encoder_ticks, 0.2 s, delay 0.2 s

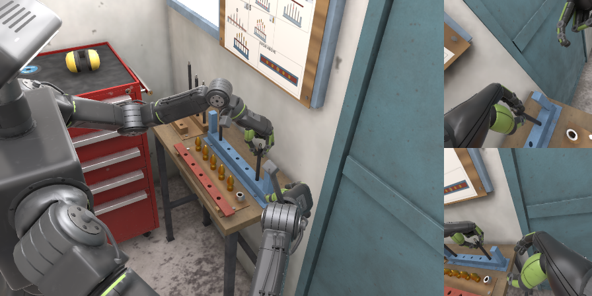R joints 40 54 -44 112 60 -43 70, 522 -131 184, 8 77 -64, 99 -10 1, 46, tips 15 16 124, 24 77 125, 6 77 125, -10 40 66, -21 39 59. L joints 53 19 -41 88 41 -75 10, 597 63 153, 8 -4 -100, -84 53 -9, 4, tips 15 -36 124, 23 -55 125, 7 -54 125, -9 -40 58, -21 -38 54. Torso joints 430. Base. Camera 78 -614 818, 39 69 -61, 87 -49 1
2506,2658,1550,3323,2727,1562,2842,46,15,16,124,24,77,125,6,77,125,-10,40,66,-21,39,59,2653,2266,1581,3048,2517,1193,2157,4,15,-36,124,23,-55,125,7,-54,125,-9,-40,58,-21,-38,54,430,0,0,2048

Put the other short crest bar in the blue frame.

2506,2658,1550,3324,2726,1562,2843,46,15,16,124,24,77,125,6,77,125,-10,40,66,-21,39,59,2655,2265,1581,3047,2518,1191,2157,25,15,-24,124,24,-69,126,7,-68,126,-9,-40,60,-21,-39,56,430,0,0,2048
